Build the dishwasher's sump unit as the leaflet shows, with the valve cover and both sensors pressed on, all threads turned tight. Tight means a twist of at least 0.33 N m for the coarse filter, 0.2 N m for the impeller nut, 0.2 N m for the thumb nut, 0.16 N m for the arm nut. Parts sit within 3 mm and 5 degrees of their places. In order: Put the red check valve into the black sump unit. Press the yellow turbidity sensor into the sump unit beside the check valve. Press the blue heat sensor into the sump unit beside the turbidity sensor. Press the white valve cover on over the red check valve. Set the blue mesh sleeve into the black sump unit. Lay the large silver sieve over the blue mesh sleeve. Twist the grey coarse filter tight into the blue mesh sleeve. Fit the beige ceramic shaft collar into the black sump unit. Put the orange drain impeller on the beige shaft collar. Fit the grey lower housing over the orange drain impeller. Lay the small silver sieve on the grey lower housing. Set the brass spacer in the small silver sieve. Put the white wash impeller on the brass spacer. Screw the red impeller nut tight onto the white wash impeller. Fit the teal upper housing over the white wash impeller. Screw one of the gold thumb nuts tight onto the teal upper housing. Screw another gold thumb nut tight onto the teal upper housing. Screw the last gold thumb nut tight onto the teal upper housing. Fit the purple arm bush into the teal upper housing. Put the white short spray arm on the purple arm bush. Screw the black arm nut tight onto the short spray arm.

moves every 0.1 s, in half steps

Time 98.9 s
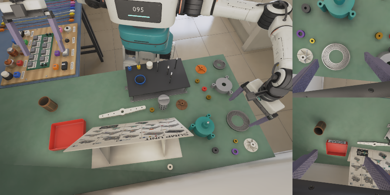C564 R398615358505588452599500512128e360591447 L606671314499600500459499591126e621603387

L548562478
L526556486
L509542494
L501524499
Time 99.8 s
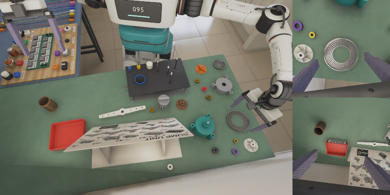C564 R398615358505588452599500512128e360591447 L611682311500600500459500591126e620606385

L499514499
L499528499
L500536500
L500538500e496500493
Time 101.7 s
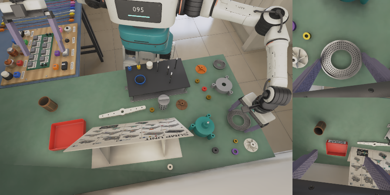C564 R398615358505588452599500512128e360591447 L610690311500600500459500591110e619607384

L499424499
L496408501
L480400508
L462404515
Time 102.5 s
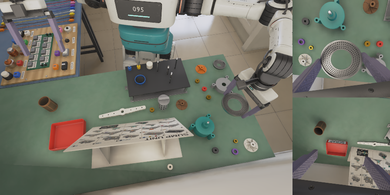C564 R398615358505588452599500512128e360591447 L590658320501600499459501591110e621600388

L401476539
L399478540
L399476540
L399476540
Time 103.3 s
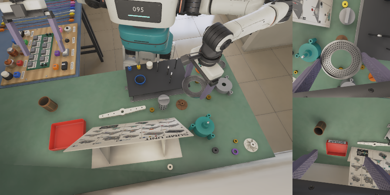C564 R398615358505588452599500511128e360591447 L546647337501600500459501591110e611589378

L402476540
L401476539e442456464
L401476539e435456466
L402476540e430458468
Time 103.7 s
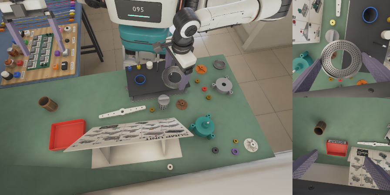C564 R398615358505588452599500511128e360591447 L525642346501600500459501591110e598580370

L401476539e425458473
L402476537e418458477
L401476539
L402484540
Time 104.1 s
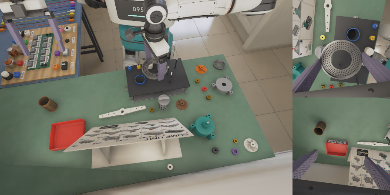C564 R398615358505588452599500511128e360591447 L503637355501600500459500591110e580571364

L408508537
L418538533
L443570522
L473594510e468524479
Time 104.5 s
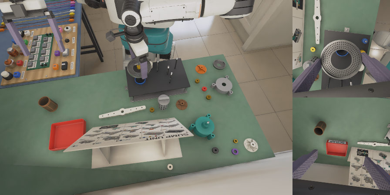C564 R398615358505588452599500511128e360591447 L488648361501600500459500591110e563570360

L491600503e482530479
L500592500e486532480
L501572499
L500550500
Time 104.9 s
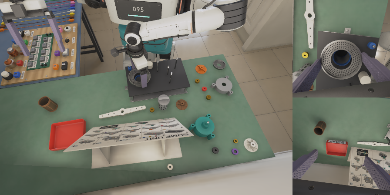C564 R398615358505588452599500512128e360591447 L487666361500600500459500591110e559576355

L500524500
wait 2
L500500500
hold
L501502501
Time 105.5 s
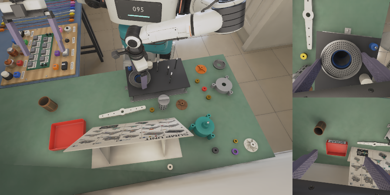C564 R398615358505588452599500512128e360591447 L487668361500600500459500591110e559578355

L503504503
L503508503
L501510499
L501510499
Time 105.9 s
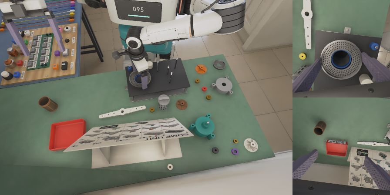C564 R398615358505588452599500512128e360591447 L488670362500600500459500591110e559578354

L500510500
L500512500
L500512500
L499510501
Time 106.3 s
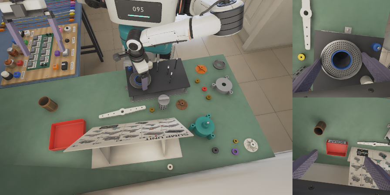C564 R398615358505588452599500511128e360591447 L488672362500600500459500591110e558579354

L499510501
L500510500
L501510499
L500508500
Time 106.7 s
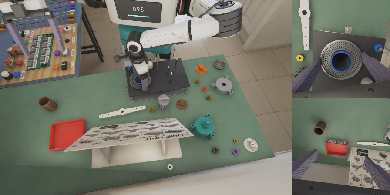C564 R398615358505588452599500512128e360591447 L488674362500600500459500591110e558580353

hold
L500500500
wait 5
L500500500500500500512
hold
hold
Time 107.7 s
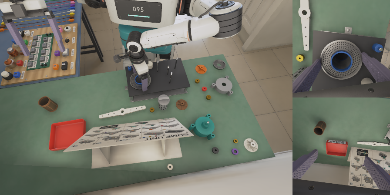C564 R398615358505588452599500512128e360591447 L488674362500600500459500591110e558580353

hold
hold
hold
L506484494500500500496
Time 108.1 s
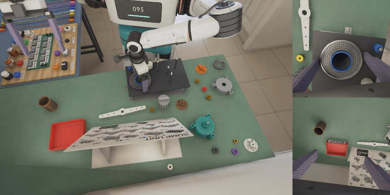C564 R398615358505588452599500512128e360591447 L488674362500600500459500591122e558580353

L513468487500504500478
L529464472500510500500
L544466456500514500460
L557472444500516500460
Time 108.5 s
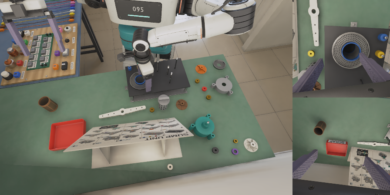C564 R398615358505588452599500512128e360591447 L495666354500600500466500594088e566579355

L563478438500518500460
L567482437500518497475
L564484437500518497479
L558486442500518500500e545508514
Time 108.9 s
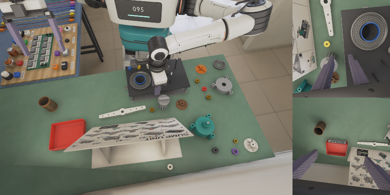C564 R398615358505588452599500512128e360591447 L509662340500600500480500598039e580582358

L550488451500516500491
L538490462499512499500
L527494473499508499500
L514496486
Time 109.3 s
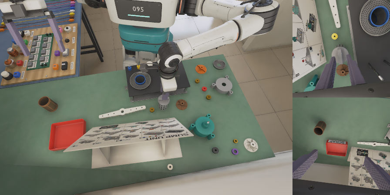C564 R398615358505588452599500512128e360591447 L517661333500600500488500599030e586584360

hold
hold
hold
L500514500500502500500
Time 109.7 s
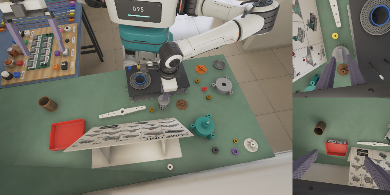C564 R398615358505588452599500512128e360591447 L517661333500600500488500599030e587584360

L501528499
L501538499500502500500
L499540499500502500500
L500534500
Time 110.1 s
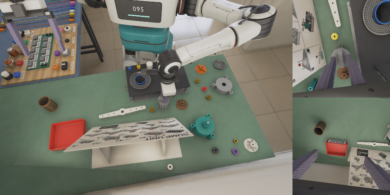C564 R398615358505588452599500512128e360591447 L517669333500600500490500599030e586587358

L500526500
L500514500
L500506500
L500500500
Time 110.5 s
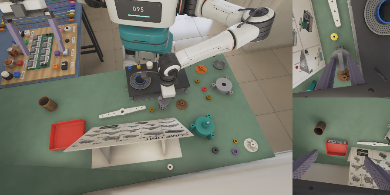C564 R398615358505588452599500512128e360591447 L517672333500600500490500599030e586589358

L500500500500500500471
hold
hold
hold
hold
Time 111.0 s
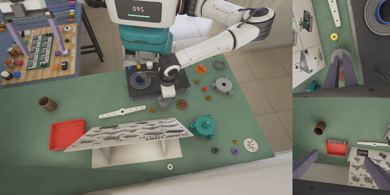C564 R398615358505588452599500512128e360591447 L517672333500600500490500599011e586589358

hold
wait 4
L500478500
L500454500
L500432500e500466514
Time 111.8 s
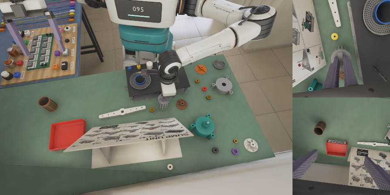C564 R398615358505588452599500512128e360591447 L517667332500600500490500599011e587587359

L499418501500498500500
L493406507500488500500
L486406514500476500500
L476428524501462499500
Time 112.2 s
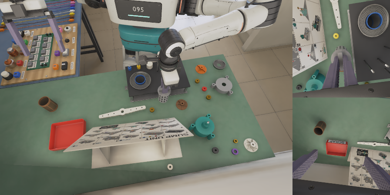C564 R398615358505588452599500512128e360591447 L516647334500600500480500598011e586578362

L466456531501450499500
L463480534500442500500e472464508
L464494535500442500500
L464498535500442500500
